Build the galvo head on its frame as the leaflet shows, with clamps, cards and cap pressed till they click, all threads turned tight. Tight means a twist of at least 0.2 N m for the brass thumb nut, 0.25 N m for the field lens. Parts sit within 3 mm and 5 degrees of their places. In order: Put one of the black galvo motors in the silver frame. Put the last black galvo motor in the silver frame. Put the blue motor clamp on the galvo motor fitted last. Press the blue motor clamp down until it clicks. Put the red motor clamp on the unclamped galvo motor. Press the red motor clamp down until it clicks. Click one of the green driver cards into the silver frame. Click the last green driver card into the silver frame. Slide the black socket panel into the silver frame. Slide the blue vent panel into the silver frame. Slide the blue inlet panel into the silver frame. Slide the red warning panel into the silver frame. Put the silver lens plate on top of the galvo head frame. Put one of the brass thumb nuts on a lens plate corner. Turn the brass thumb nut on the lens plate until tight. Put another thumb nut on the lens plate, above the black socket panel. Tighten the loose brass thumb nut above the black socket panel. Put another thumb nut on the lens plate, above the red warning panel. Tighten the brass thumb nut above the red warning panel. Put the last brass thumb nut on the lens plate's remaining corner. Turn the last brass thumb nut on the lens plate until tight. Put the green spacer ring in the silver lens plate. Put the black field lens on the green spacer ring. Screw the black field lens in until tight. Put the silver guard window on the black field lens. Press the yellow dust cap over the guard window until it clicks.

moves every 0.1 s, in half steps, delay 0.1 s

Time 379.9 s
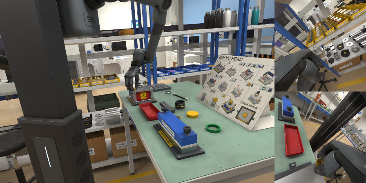C516 R491565506500600502447501415027t517525624i525568624m506568624r487540567e534452481 L352572531500600500545500411012t516468623i525439624m506439625r487460567e313486443

R499500503499442498500
R500500500499470498500
hold
R500500500
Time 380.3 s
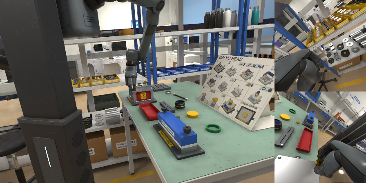C516 R491565506500600502481502402027t517525624i525568624m506568624r487540567e526452488 L352572531500600500545500411012t516468623i525439624m506439625r487460567e313486443

hold
Rt500504500i500498500m500498500
R500500500500504500500t501506499i500499500
R500500500500506500500t502523493i499490497m500490496r500500498
R499500498500506500500t505538483i499482494m500482492r500500497
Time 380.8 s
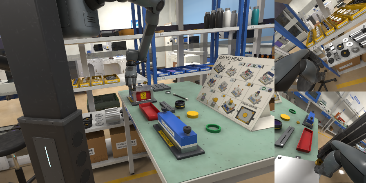C516 R491565506501600501480502402023t517527624i525567624m506567624r487540567e526452488 L352572531500600500545500411012t516468623i525439624m506439625r487460567e313486443

R499500496498510501500t506543477i498480492m500481490r500500497
R499500496498522501500t505535483i499484495m500485493r500500497
R498498494500540500500t504532486i499486496m500485494r500500497
R496498495503568501500t503529488i499488496m500486494r500500497
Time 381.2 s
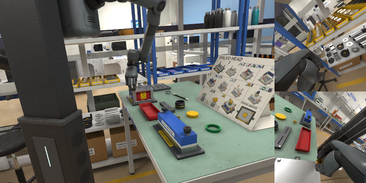C516 R491565507501600501471501404015t517532622i525563623m506564623r487540563e528452487 L352572531500600500545500411012t516468623i525439624m506439625r487460567e313486443

R494500495501594502500t503524491i499491497m500489496r500500497
R494500495501608502500t502518494i500494498m500492497r500500497
R492500496500614500500t501512496i500497499m500495498
R493500498500614500500t501509498i500499500m500497499r500501498
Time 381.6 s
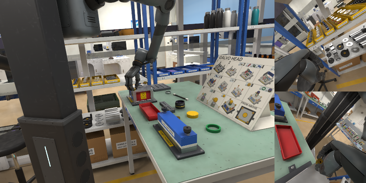C516 R491565506501600501420501439016t517531623i525563623m506564623r487540560e538453475 L353572531500600500545500411012t516468623i525439624m506439625r487460567e313486444

R494500500501614502500t501508498i500500501r500501498
R494500500501614502500t501511497i500499500m500496499
R494500502501614502500t502516495i500496498m500494498r500501499
R494500502502614499500i500496498r500502499
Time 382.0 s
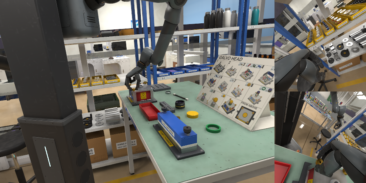C516 R491565506501600501400501508018t517530623i525564624m506564623r487541557e547453456 L352572531500600500545500411012t516468623i525439624m506439625r487460567e313486444

R494500502502614499500t502518495i500495499m500493498
R495498504502614499500t502522493i499493498m500491497
R497498503500612500500t503524492i499492498m500490497e494554441
R497500505500612500500t503522493
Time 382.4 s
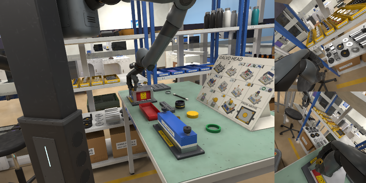C516 R490566506501600500447501585016t516531623i525563624m506564624r486543556e550459439 L352571531500600500545500411012t516468623i525439624m506439625r487460567e313486444

R498500507502614499500t503518494i500494498m500491497e481570491
R500500506502614499500t502515496i500496499m500493498
R499500504502614499500t502511497i500498499m500495498e464590518
R501500504499612498500t501509498i500499500m500496499
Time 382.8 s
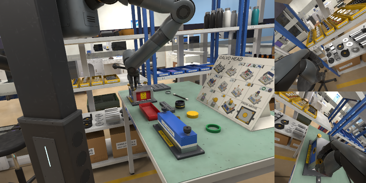C516 R490566506500600499517501599016t517531623i525563624m506564624r486543556e546473435 L352571531500600500545500411012t516468623i525439624m506439625r487460567e313486443

R501500504499606498500t501507498i500499500m500497499
R501500502499584498500t501506498i500500501e452568519
R500500500499554498500t501506499m500498499r500500501
R502500499499528498500m500497499r500499501
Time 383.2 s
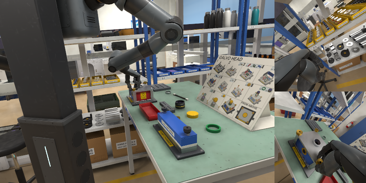C516 R490566506500600500584501554018t516530623i525564624m506565624r486543556e536490439 L352572531500600500545500411012t516468623i525439624m506439625r487460567e313486443

R502500499499510498500t501506499i500499499m500496499
Rt501505499m500497499
Rt501504499i500500499r500500501
Rt500502500m500499500
